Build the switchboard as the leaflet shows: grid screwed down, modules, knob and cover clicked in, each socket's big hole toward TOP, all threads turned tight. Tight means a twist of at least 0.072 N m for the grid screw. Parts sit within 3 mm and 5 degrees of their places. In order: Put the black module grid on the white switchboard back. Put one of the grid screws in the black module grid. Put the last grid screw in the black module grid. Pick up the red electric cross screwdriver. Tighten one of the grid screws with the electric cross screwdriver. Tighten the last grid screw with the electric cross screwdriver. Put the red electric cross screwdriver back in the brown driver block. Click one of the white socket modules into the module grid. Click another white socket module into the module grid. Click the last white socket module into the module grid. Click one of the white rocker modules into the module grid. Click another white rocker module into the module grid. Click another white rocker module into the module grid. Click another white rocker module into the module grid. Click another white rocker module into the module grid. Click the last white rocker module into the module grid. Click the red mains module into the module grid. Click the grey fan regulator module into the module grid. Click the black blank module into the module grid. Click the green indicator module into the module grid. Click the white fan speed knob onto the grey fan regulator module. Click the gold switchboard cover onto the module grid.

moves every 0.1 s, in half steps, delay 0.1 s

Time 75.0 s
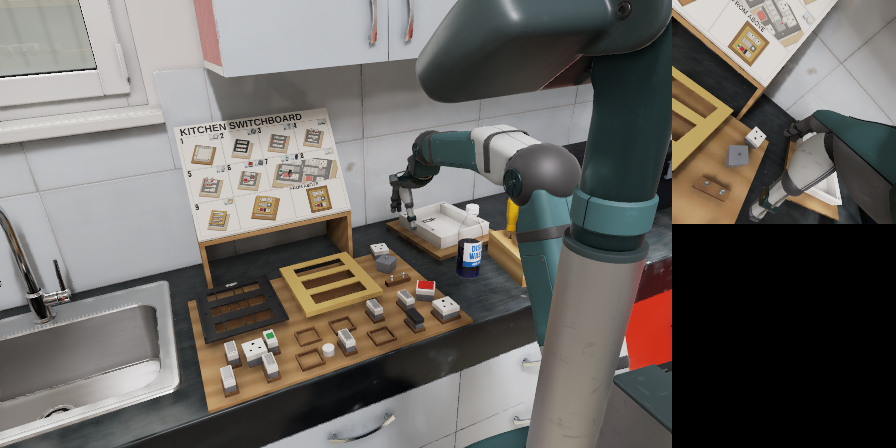C525 R534618508501600500474500597096t515488623i521606624m504606625e567555396

hold
E492501
E473504
E444509
E412514
E383518
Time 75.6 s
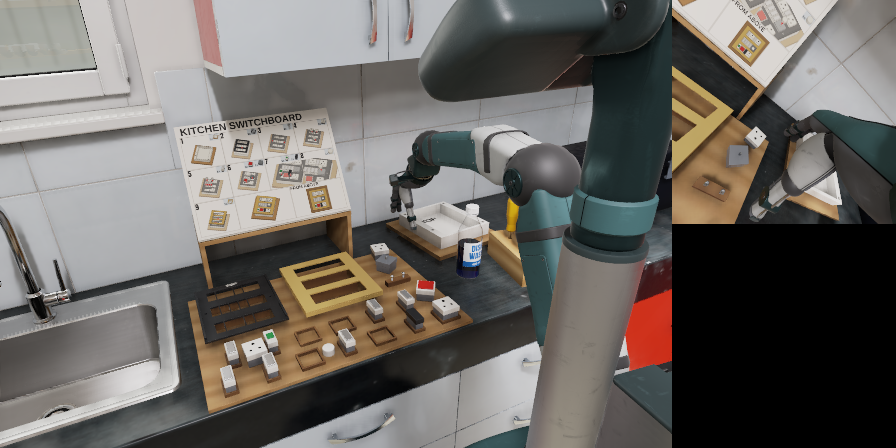C525 R534618508501600500474500597096t515488623i521606624m504606625e567555396

E359521
E343524
E337525
E340525
E351523
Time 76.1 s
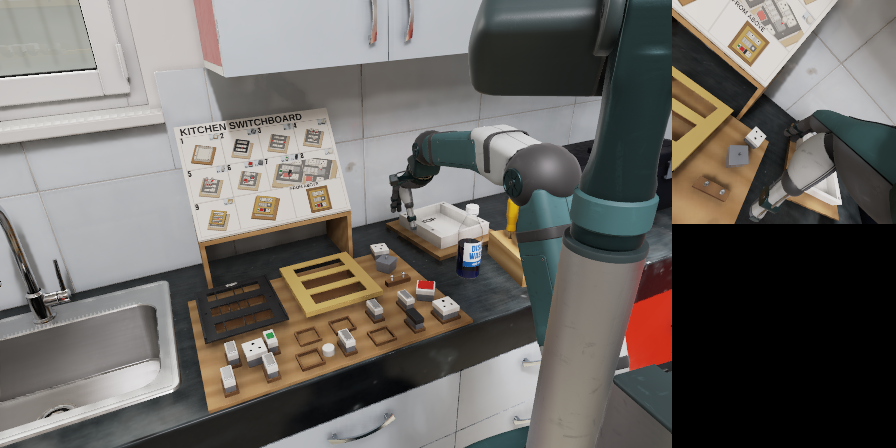C525 R534618508501600500474500597096t515488623i521606624m504606625e567555396

E372519
E399515
E433510
hold
hold
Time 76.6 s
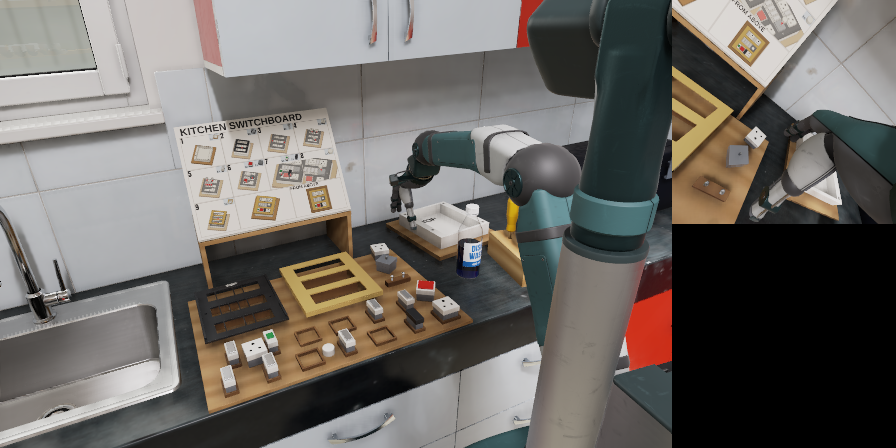C525 R534618508501600500474500597096t515488623i521606624m504606625e567555396

hold
hold
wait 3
R500498500
R500490500e500490500
R500478500e500478500
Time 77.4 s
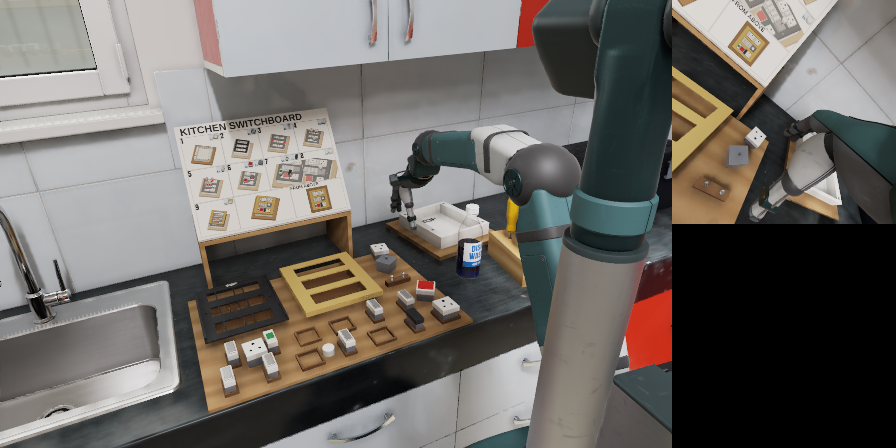C525 R534617508501600500474500597096t515488623i521606624m504606625e567555396

R500468500e500466500
R500460500e500460500
R500452500e500456500
R500446500e501456498
R500450500e500456500
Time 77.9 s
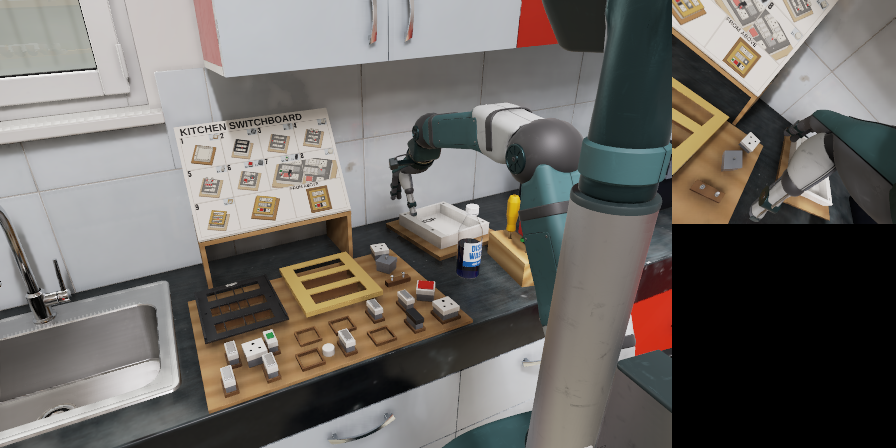C525 R534607508501600500474500597096t515488623i521606624m504606625e567546396

R500454500e500456500
R500456500e500456500
R500456500e500456500
R501456498e500456500
R500460500e500458500
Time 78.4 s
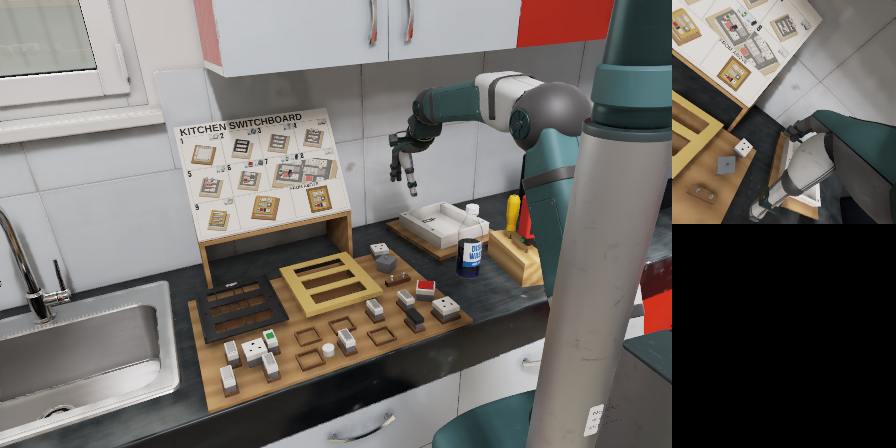C525 R534594508501600500474500597096t515488623i521606624m504606625e567535396

R500458500e500458500
R500460500e500458500
R500458500e500458500
R502458501e500458500
R502458501e500458500
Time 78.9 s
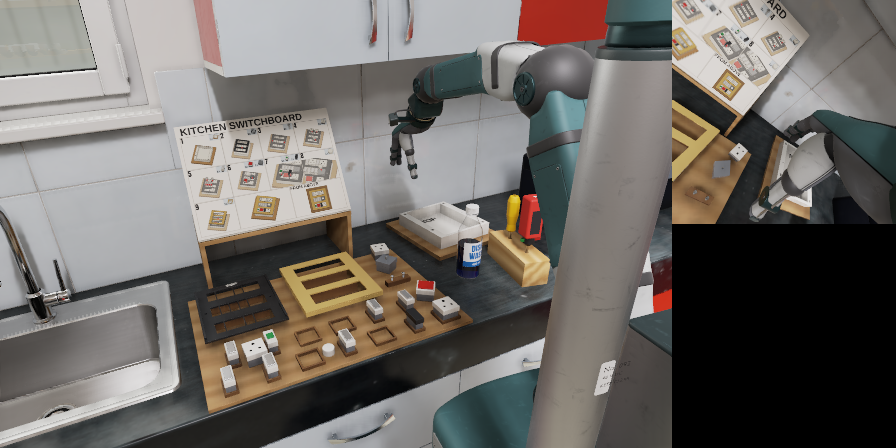C525 R534583508501600500474500597096t515488623i521606624m504606625e567523396

R500460500e500458500
R500458500e500458500
R500456500e500458500
R500458500e500458500
R500460500e500458500
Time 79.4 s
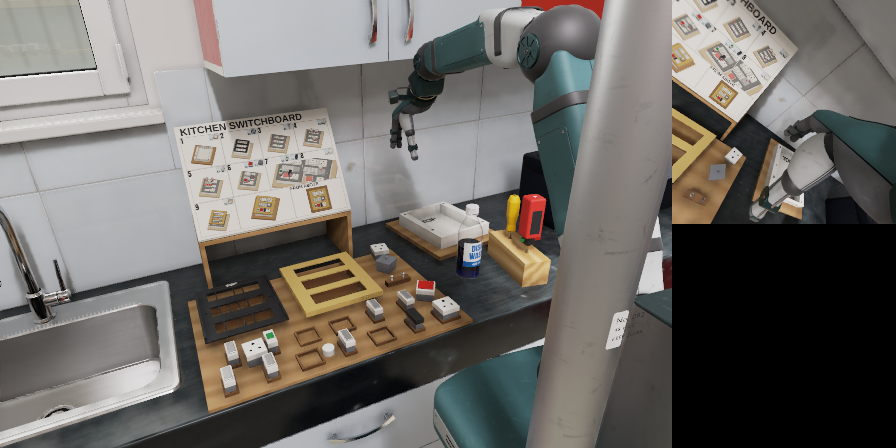C525 R534572508501600500474500597096t515488623i521606624m504606625e567512396

R500464500e500458500
R500472500e500458500
R500482500e500472500
R500492500
hold
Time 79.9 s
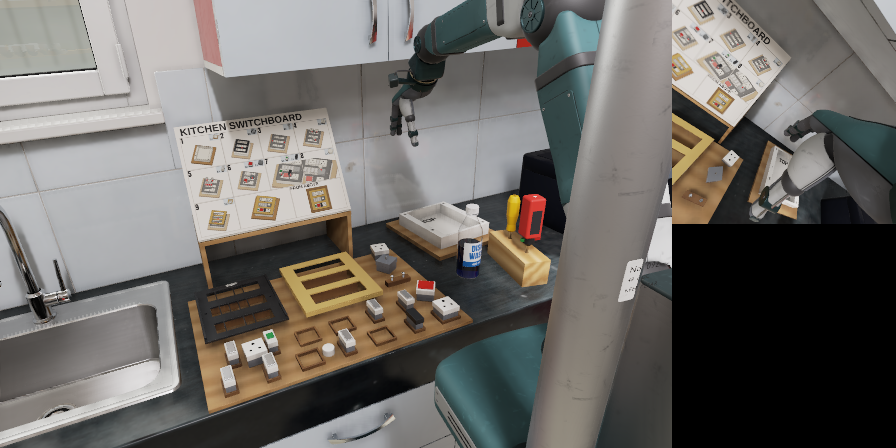C525 R534565508501600500474500597096t515488623i521606624m504606625e567502396

hold
hold
hold
R524506500500504500500
R552512502500510500500
R582518505500514500500
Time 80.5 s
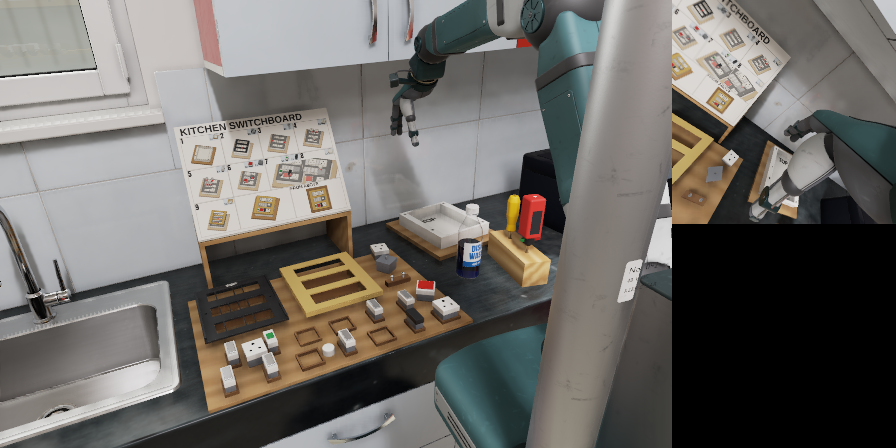C525 R536565508501600500475500597096t515488623i521606624m504606625e568502396

R600524507500518500500
R610528505500520500500
R614526503500522500500
R615526499500522500500
R617528495500522500500
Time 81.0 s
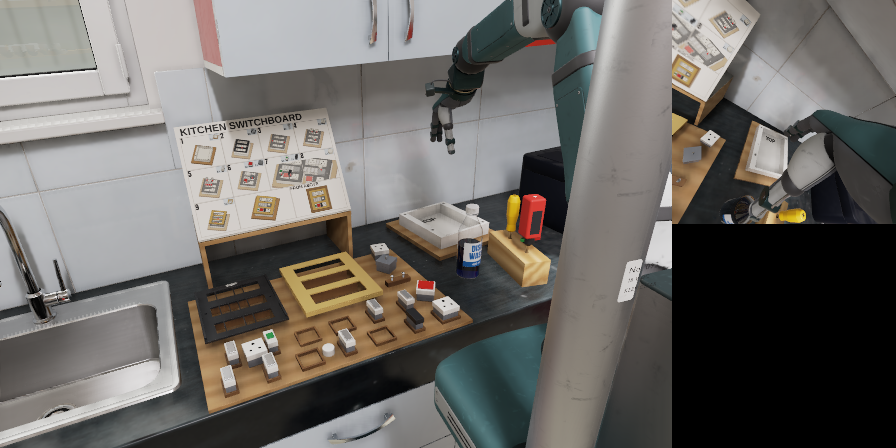C525 R561572510501600500491500600096t515488623i521606624m504606625e574501395

R617528491500520500500
R617528486501520498500
R616528479500520500500
R614528474500522500500
R614526469500522500500
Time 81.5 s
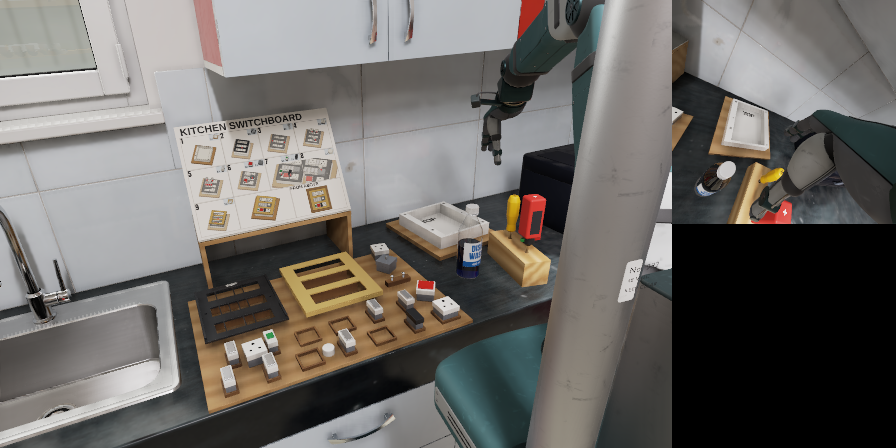C525 R590579507500600500511500599096t515488623i521606624m504606625e581501394

R612528464500522500500
R610528459500522500500
R608526454498522499500
R606526448498520499500
R605526446501522498500
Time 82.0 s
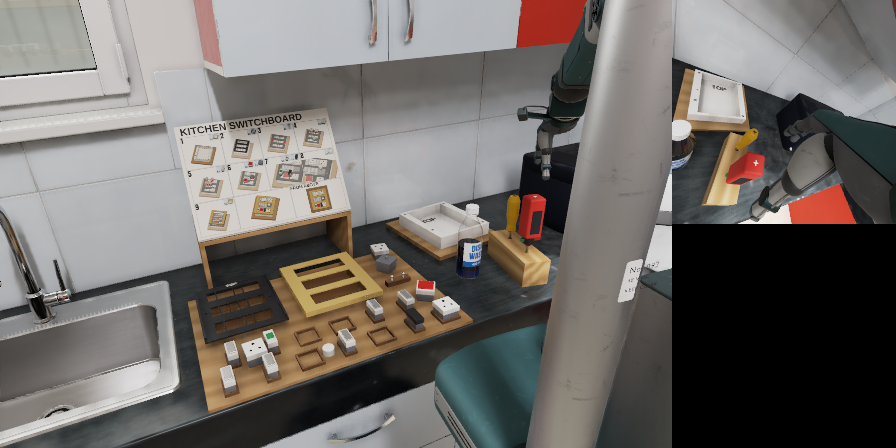C525 R618587498500600500531500595096t515488623i521606624m504606625e587500391

R602526442501522498500
R599528436500522500500
R595528430500522500500
R592526426500522500500
R588526422500522500500
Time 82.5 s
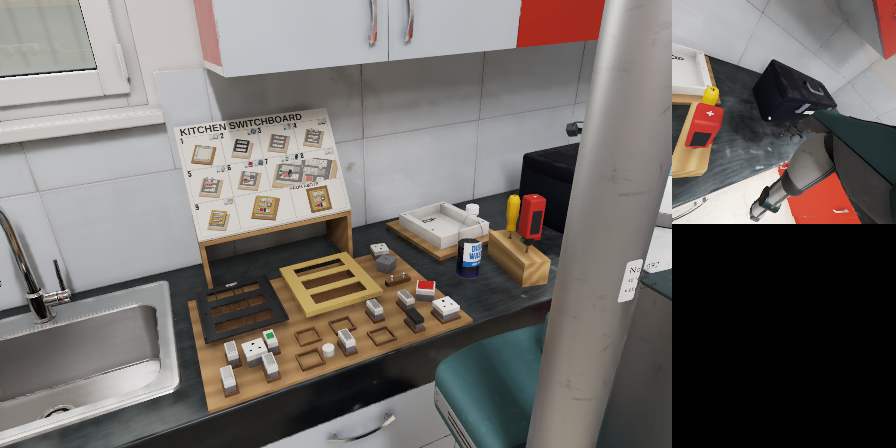C525 R643594483500600500549500587096t515488623i521606624m504606625e593500388

R585528418498522499500
R580526414498522499500
R577526410500524500500
R571526405500524500500
R568526402500524500500
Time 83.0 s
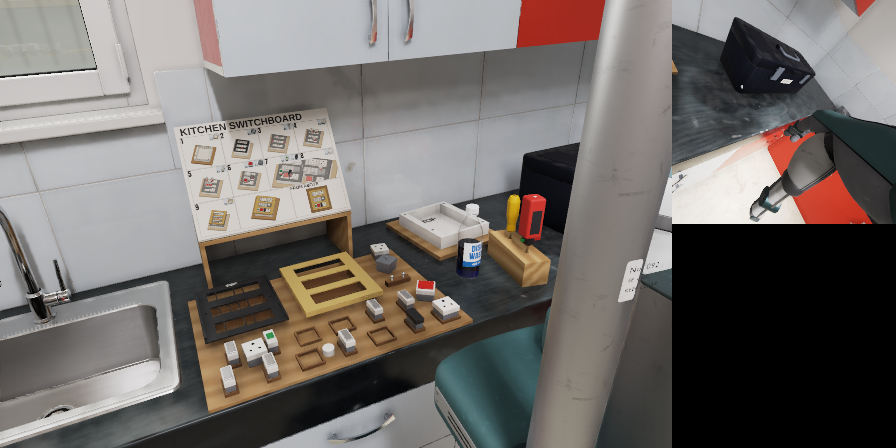C525 R664601462500600500567500575096t515488623i521606624m504606625e599499383

R563526399500524500500
R557524397498524499500
R550524393499524497500
R545524391499524497500
R539526388498524499500
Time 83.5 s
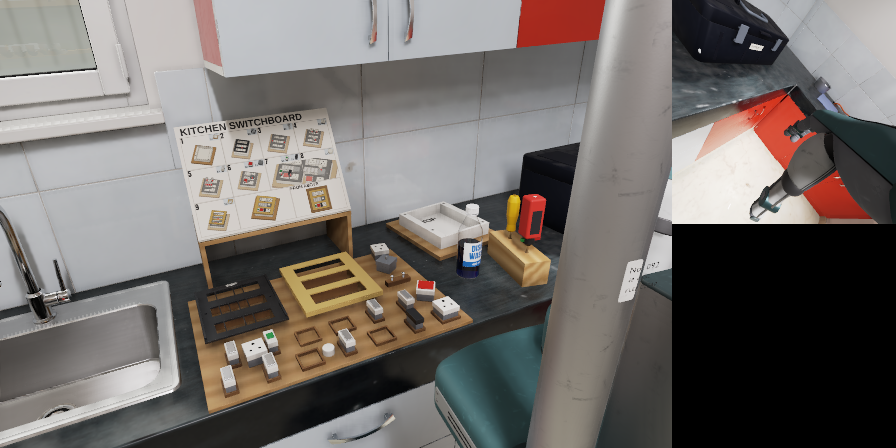C525 R679608436500600500581500558096t515488623i521606624m504606625e602499377

R536526386500526500500
R530524388500526500500
R526522393498524499500
R521518413498518499500
R515512434498514499500
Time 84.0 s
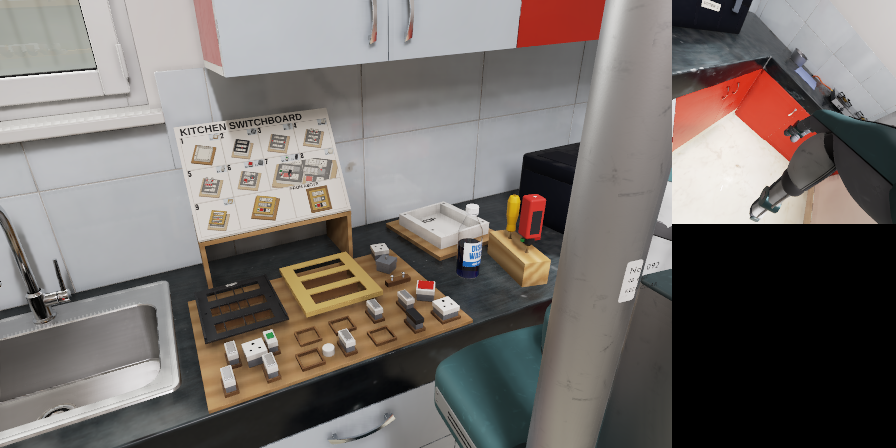C525 R687614409500600501592500538096t515488623i521606624m504606625e605498370

R509506462
R503502484
hold
hold
hold
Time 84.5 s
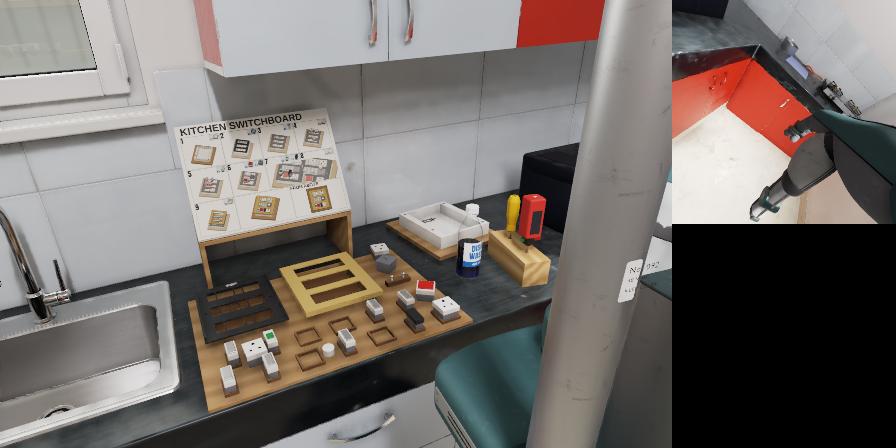C525 R689616400500600500595500532096t515488623i521606624m504606625e606498368

hold
B500500501
B500500506
B501500513
B501500520
B501500526
R499500502 B502500532
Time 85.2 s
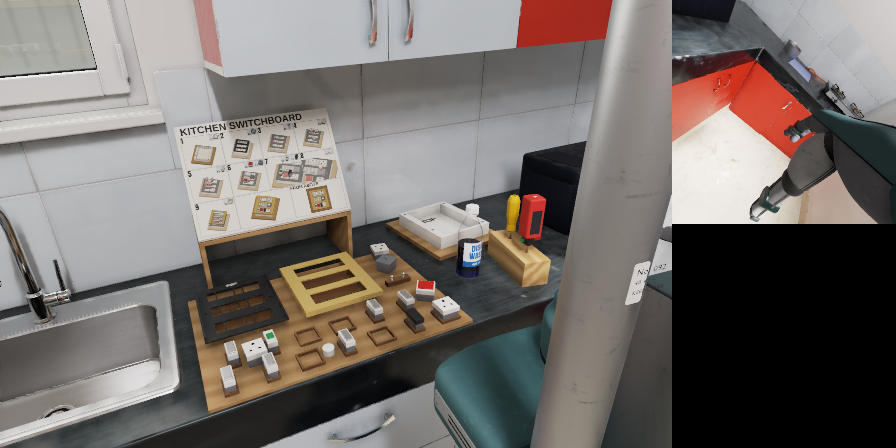C525 R687616404500600500593500536096t515488623i521606624m504606625e605498369

B502500539
B503500544
B503500550
B503500555
B503500561
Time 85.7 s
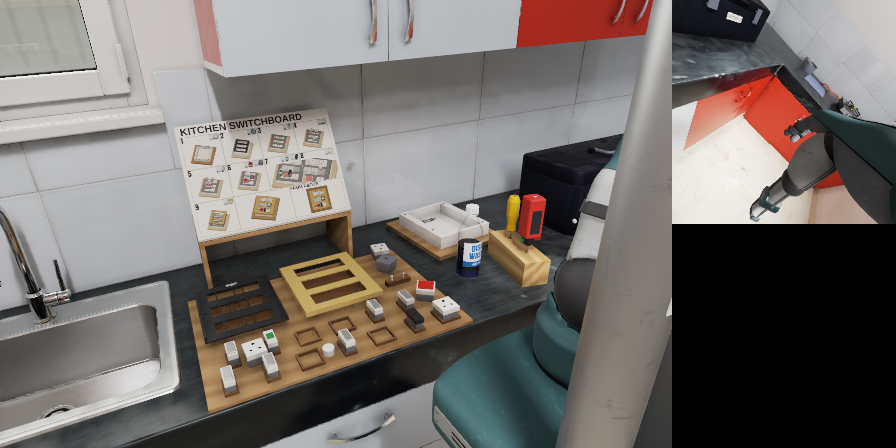C525 R677616420500600500587500549096t515488623i521606624m504606625e601498374

B504500565
R499500502 B504500570
B504500574
B504500577
B504500580
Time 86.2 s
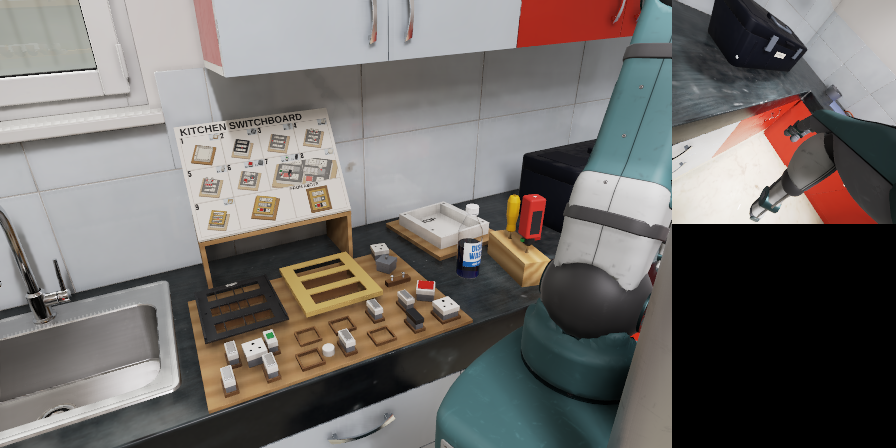C525 R655616443500600500573500569096t515488623i521606624m504606625e592498380

B504500583
B505500585
B505500586
R498500501 B505500588
B505500588
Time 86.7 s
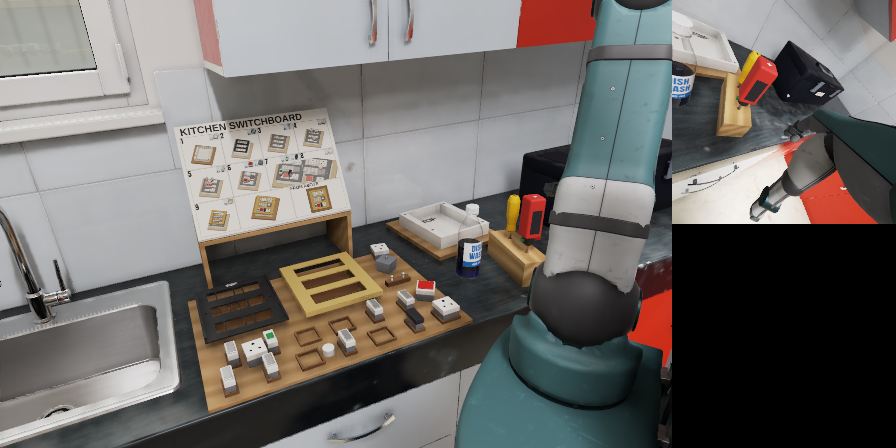C525 R621616463500600500549500587096t515488623i521606624m504606625e580498383

B505500588
B505500588
B505500587
B505500586
B505500583
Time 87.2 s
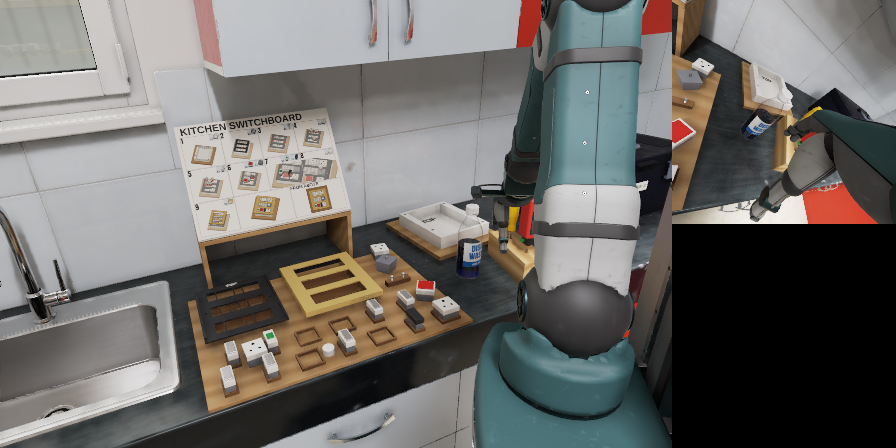C525 R580616471500600500519500598096t515488623i521606624m504606625e567498384

B504500580
B504500578
B504500575
B504500570
B504500566
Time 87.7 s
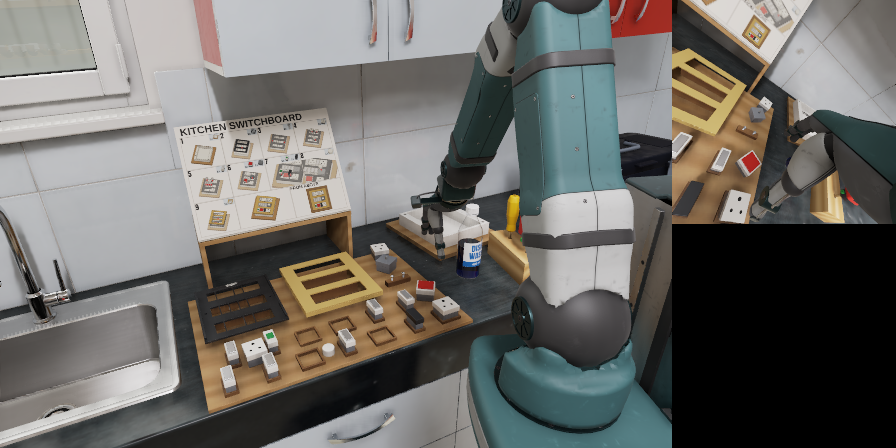C525 R542616468500600500490500599096t515488623i521606624m504606625e555498380

B504500561
R500500500 B504500556
R500500500 B503500550
B502500545
B502500539
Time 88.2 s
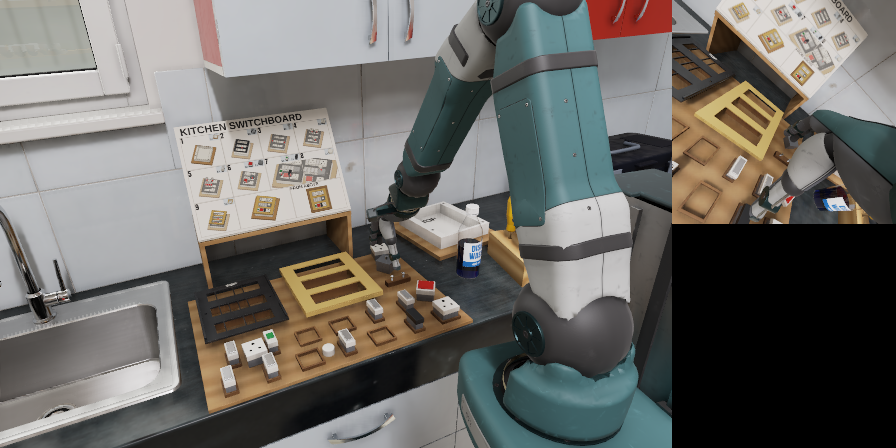C525 R516616458500600500468500595096t515488623i521606624m504606625e547498375

B502500533
R500500500 B502500526
B501500519
B501500513
R502500501
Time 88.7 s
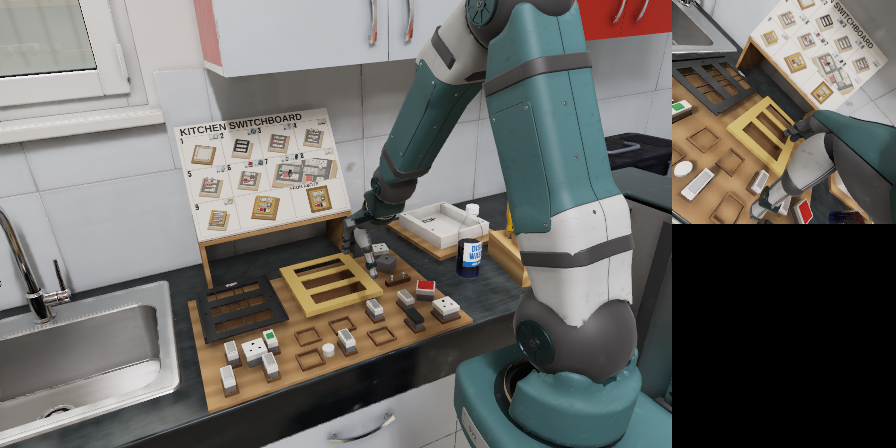C525 R503616451500600501458500591096t515488623i521606624m504606625e543498372

hold
hold
R499504525500502500500 B500500500
R495508551500504500500
R492512582500506500500
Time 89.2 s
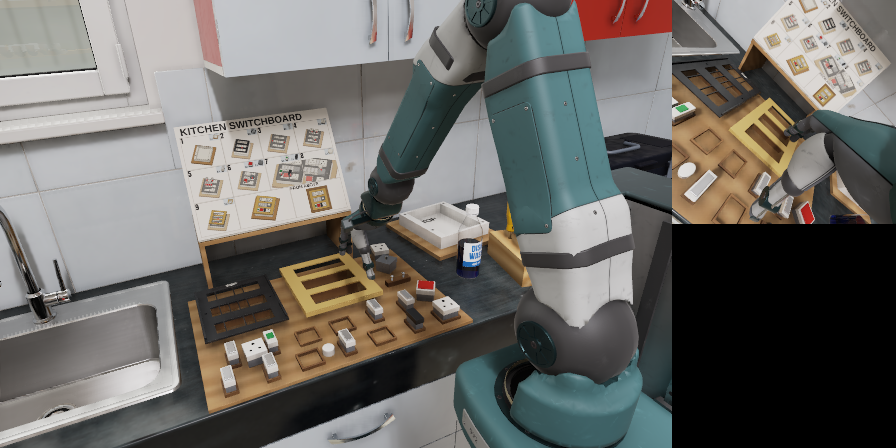C525 R502616452500600501457499590096t515488623i521606624m504606625e543499373

R490514600500508500500
R491514610500508500500
R489516613500506500500
R490516611502506501500
R491514605502506501500
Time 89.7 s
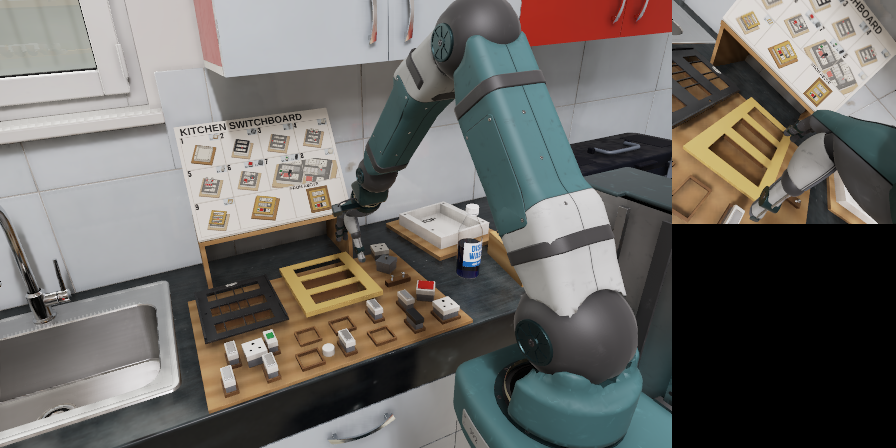C525 R499620477500600499463501593096t515488623i521606624m504606625e538509390

R495510584
R496508559
R499504532
R500500512502502501500
hold
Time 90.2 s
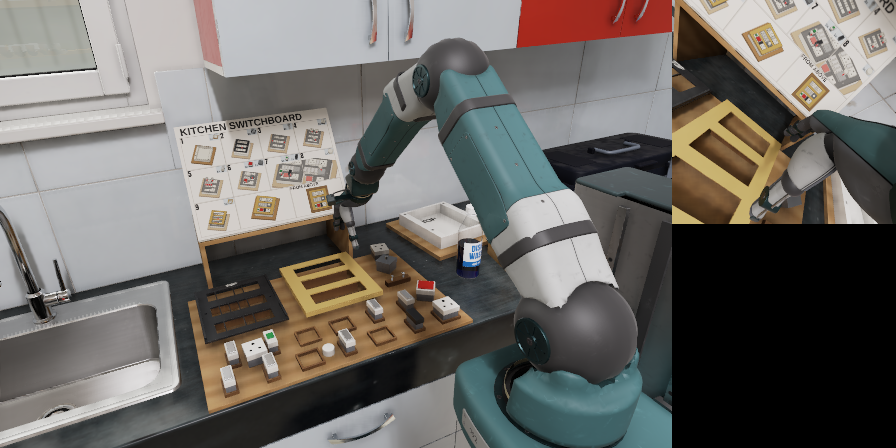C525 R497623496501600499466501594096t515488623i521606624m504606625e535520402

hold
hold
hold
hold
B503500500
B511500501
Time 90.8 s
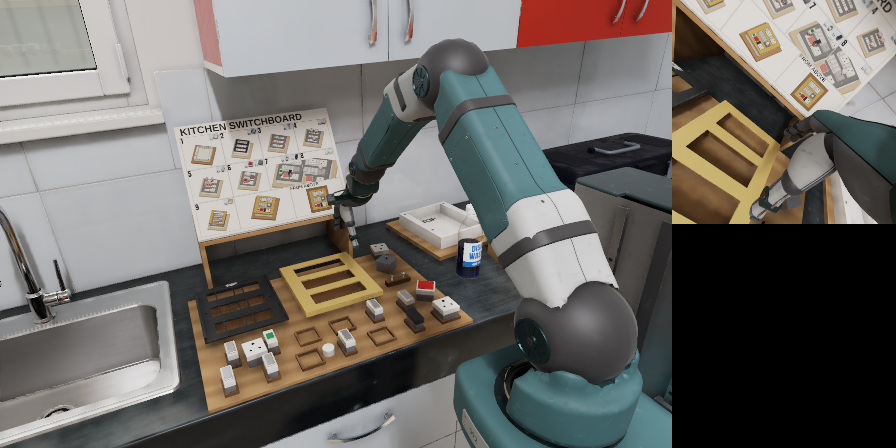C525 R497623496500600500466500594096t515488623i521606624m504606625e535520402

B524500502
B537500504
B547500505
B555500505
B562501505
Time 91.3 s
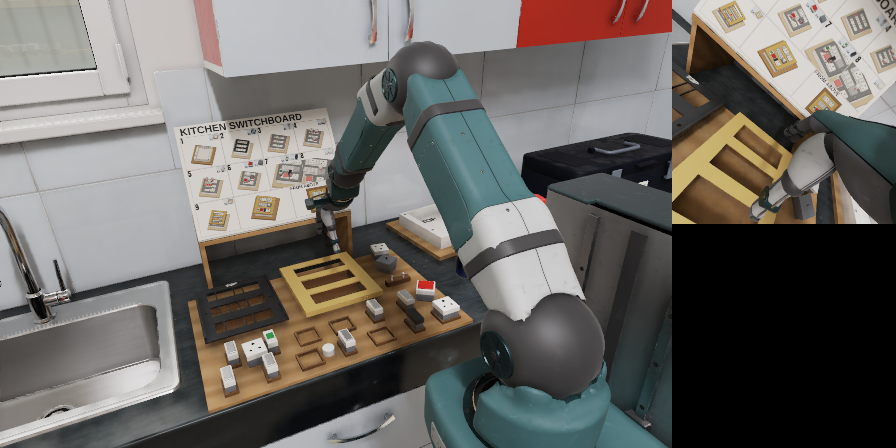C525 R483623491500600500466500594096t515488623i521606624m504606625e522520397

B566501506
B566500504
B565500503
B560500504
B554500504
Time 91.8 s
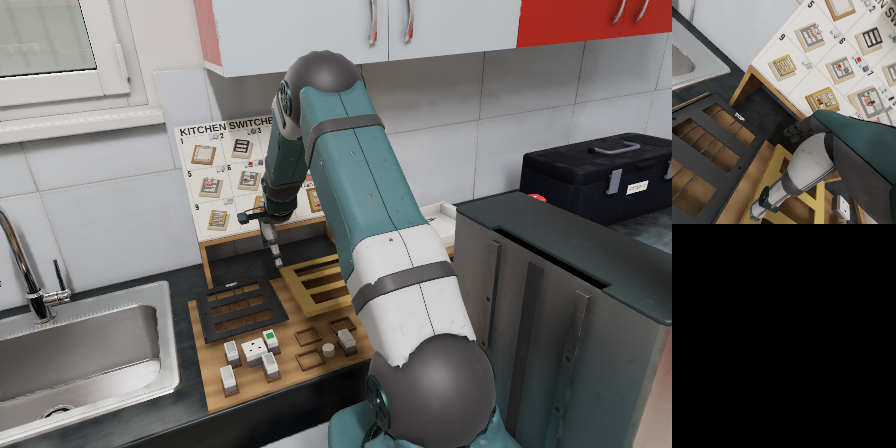C525 R450623476500600500464500593096t515488623i521606624m504606625e490520383

B544500503
B533500503
B520500502
B509500500
hold
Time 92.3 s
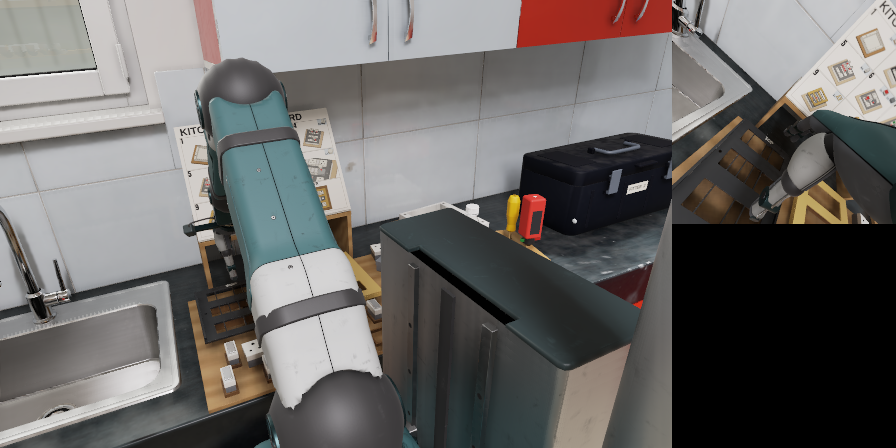C525 R428623467500600500463500593096t515488623i521606624m504606625e470520374

hold
hold
hold
B500500500
hold
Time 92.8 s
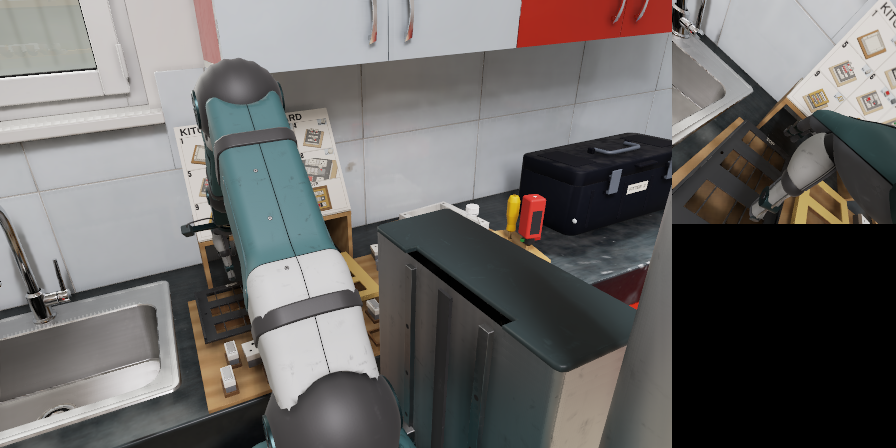C525 R428623467500600500463500593096t515488623i521606624m504606625e469520374

hold
R497516501
R496536502
R492556504500498500500
R488570507
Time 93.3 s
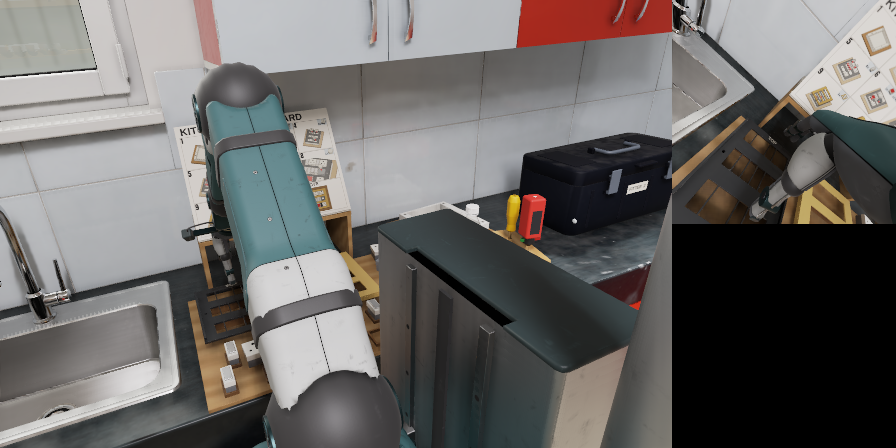C525 R428626467500600500463500593096t515488623i521606624m504606625e469522375

R487576506
R488572504
R492556504502498501500
R496538502
R497520501
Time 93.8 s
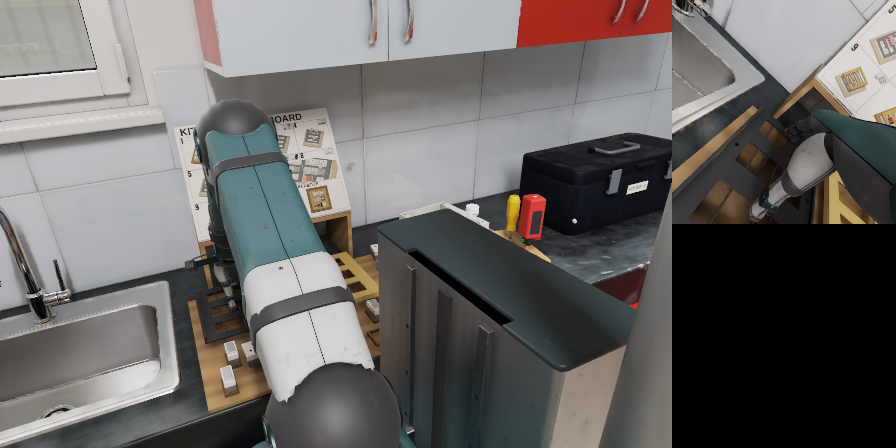C525 R425644468500600500462500592096t515488623i521606624m504606625e465532382

hold
R500500500500500500500
hold
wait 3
R500514500
R500528500
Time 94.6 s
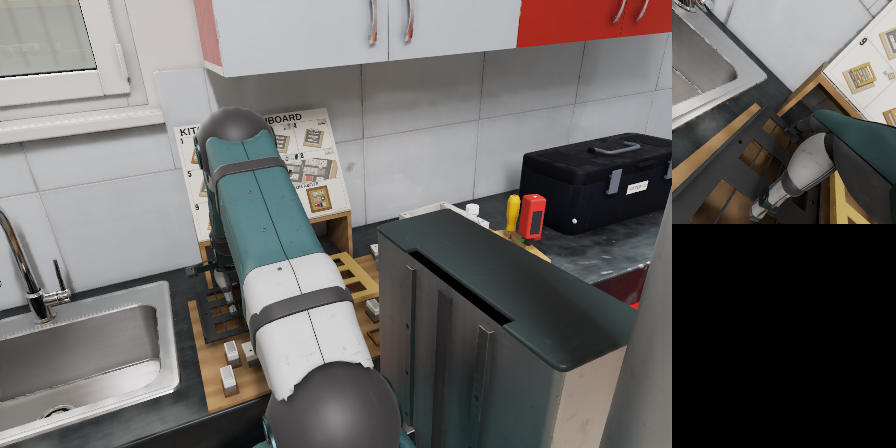C525 R425646468500600500462500592096t515488623i521606624m504606625e464534383

R500534500
R500530500
R501520498
hold
hold
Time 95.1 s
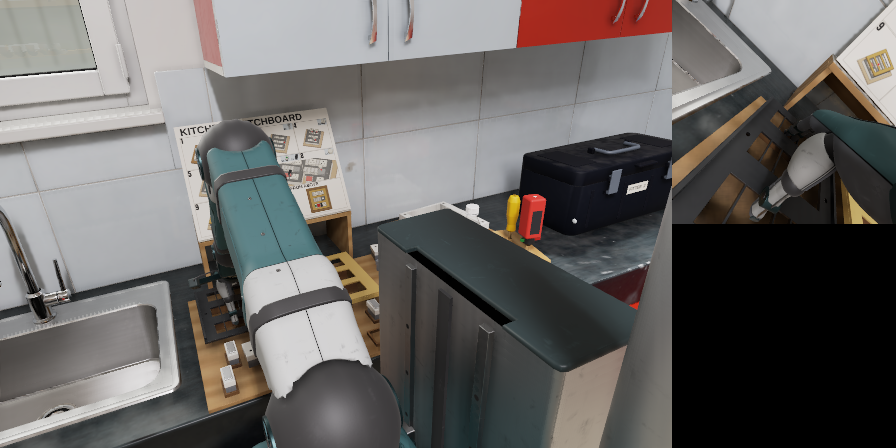C525 R425653469500600500462500592096t515488623i521606624m504606625e463539386

hold
Rt500505501i500495501m500495500
hold
Ri500493501m500495500
Ri500499500m500495500
Rt500508502i500496501m500498500
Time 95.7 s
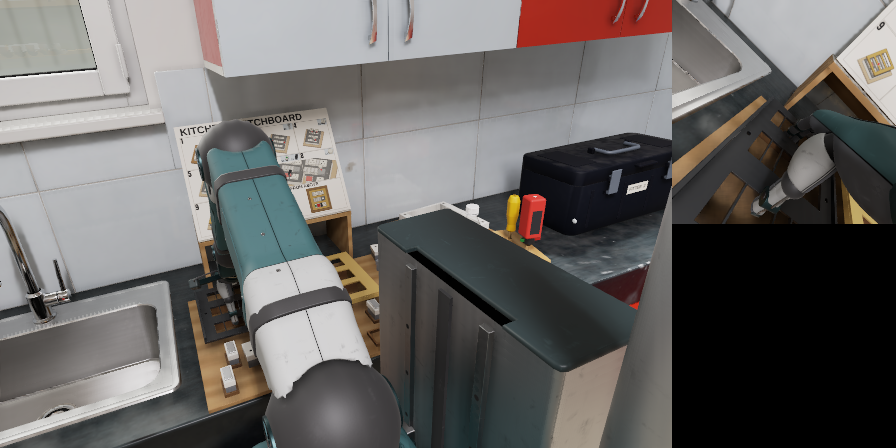C525 R425654468500600500462500592095t515491624i521601625m504601625e463539386

Rt500523503i500488502m500495500
Rt501536502i499478503m500490501
Rt501539501i499475503m500487501
Rt502538500i499474502
Rm500487500
R500496500
R500488500
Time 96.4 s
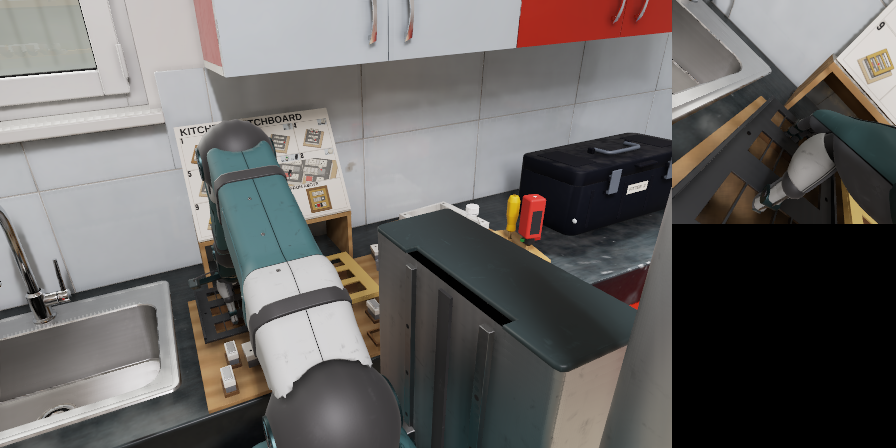C525 R425653468500600500462500592090t515494624i521600625m504600626e463539386

R500472500
R500454500
R501436498
R501424498
R499414497
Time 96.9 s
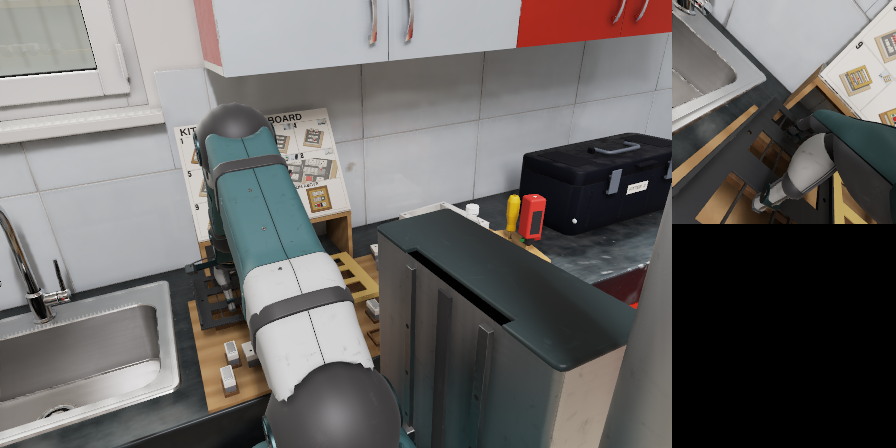C525 R425643468500600500462500592090t515494624i521600625m504600626e465533383

R499406494501498498500
R499398490501496498500
R498392484499496497500
R499392483499496497500
R498396484499496497500
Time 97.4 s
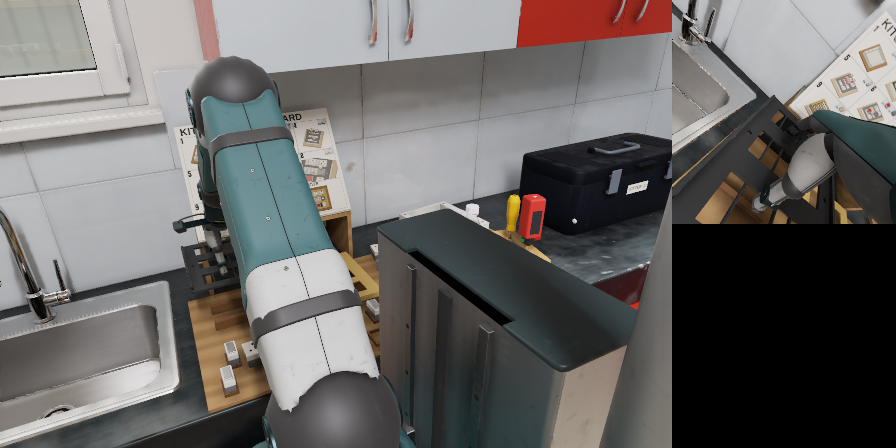C525 R424617466501600501459500591090t515494624i521600625m504600626e468519373

R497410486499496497500
R498430489
R499458494
R499482497
hold
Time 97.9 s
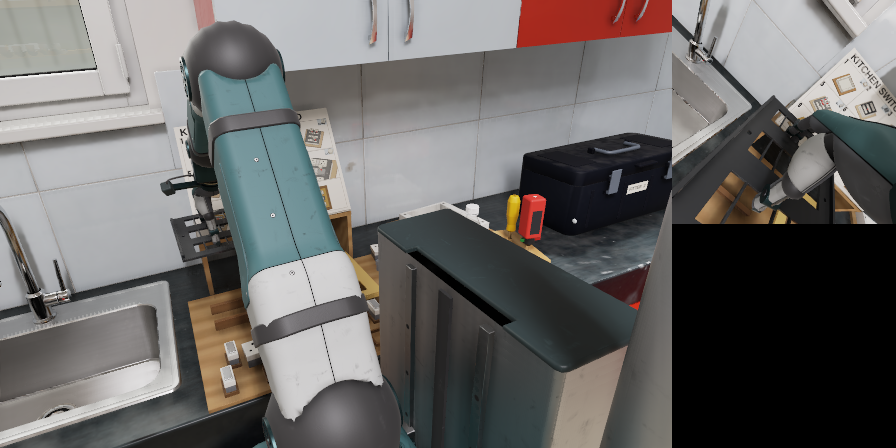C525 R424599463502600501457500590090t515494624i521600625m504600626e471511364

hold
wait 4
B499500500
Rt500538500 B494500500
B488500500
B481500500
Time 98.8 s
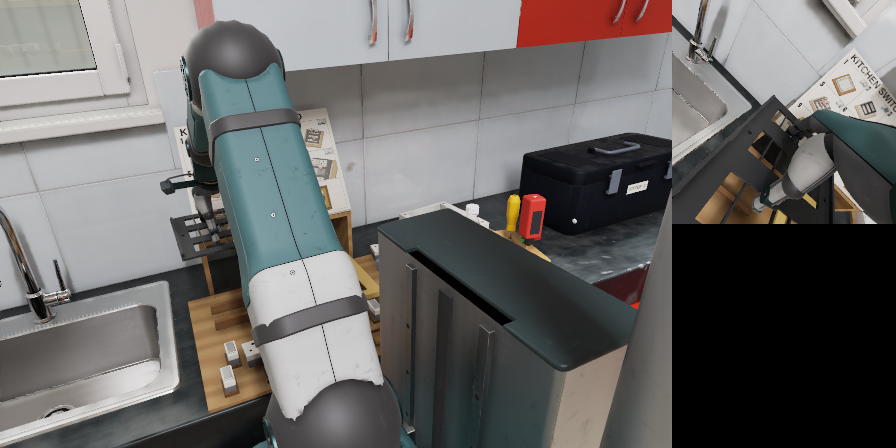C525 R424599463502600501457500590090t515494624i521600625m504600626e472511364

B475500500
B468500500
B462500499
B457500499
B452500499
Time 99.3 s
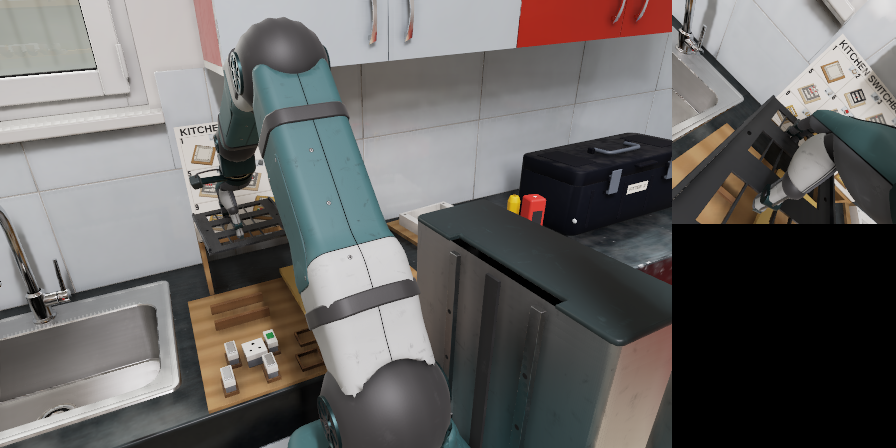C525 R438599469502600501457500590090t515495624i521600625m504600626e485511370

B447500500
B442500500
B438500500
B434500500
B431500500
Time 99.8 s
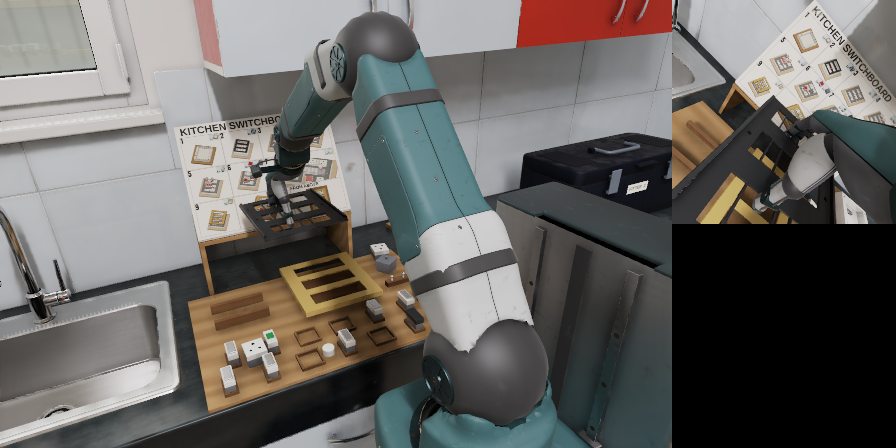C525 R464599481502600501457500590090t515495624i521600625m504600626e511511382

B428500499
B427500499
B425500499
B425500500
Rt502538500 B425500500
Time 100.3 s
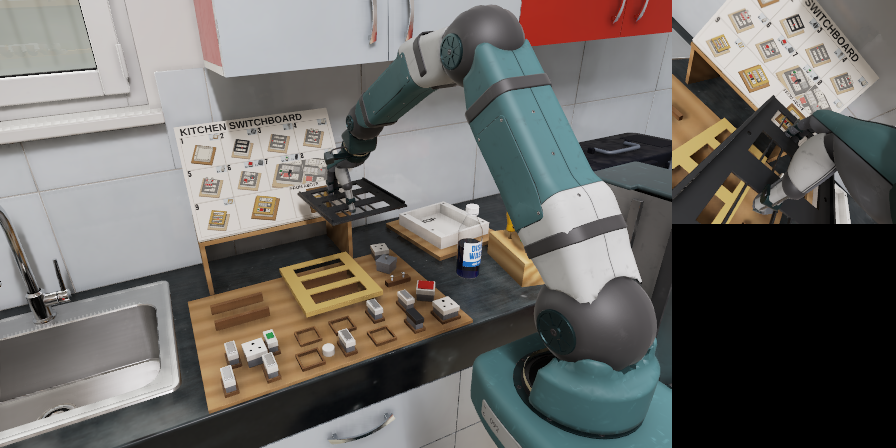C525 R499599496502600500457500591090t515495624i521600625m504600626e546511397

B425500500
B425500500
B427500500
B429500499
B432500499
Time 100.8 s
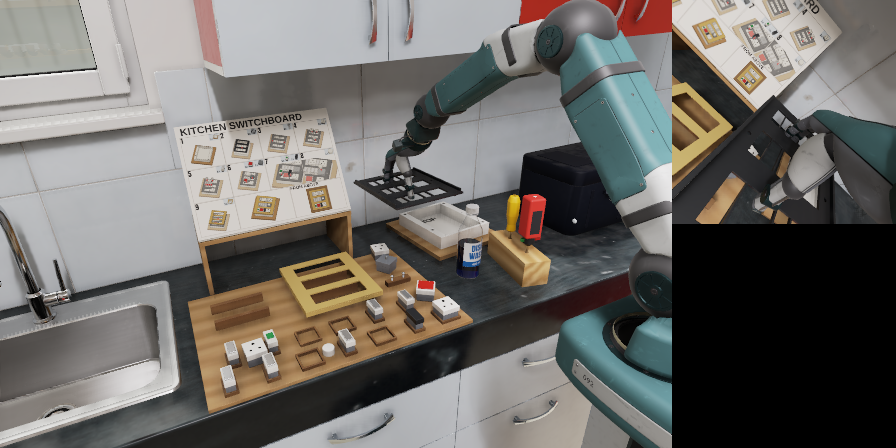C525 R535599512502600500457500591090t515495624i521600625m504600626e582511413

B436500500
B439500500
B443500500
B448500499
B453500500
